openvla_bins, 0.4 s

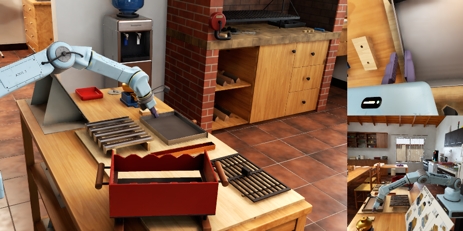R -79 -5 1630, 37 73 57, 50 36 -79, 16. Base. Camera 657, 4 -92 -38

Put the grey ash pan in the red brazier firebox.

128 128 128 128 128 128 2 128 128 128
